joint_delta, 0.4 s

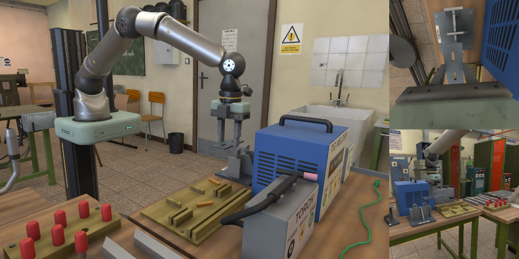R joints 5 53 22 68 -20 63 -71, 688 83 134, 0 0 -100, 100 0 0, 43. Torso joints 460. Camera 1088 -561 354, -62 75 -24, 77 64 1

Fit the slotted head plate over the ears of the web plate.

R430538496440498519551490
